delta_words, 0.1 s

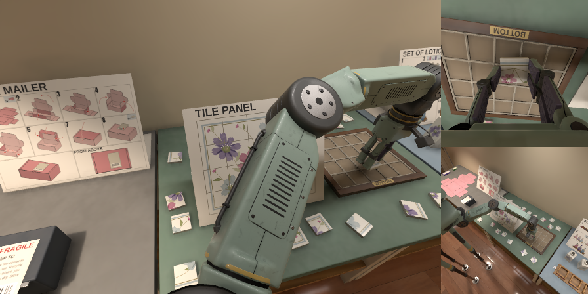R 464 447 435, -1 100 0, -94 -1 -35, 47. Base. Camera 513, 0 68 74, 100 0 0

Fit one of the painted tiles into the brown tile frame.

R right 18 down 14 near 15 cw 6 tipright 1 close 4 B500500500
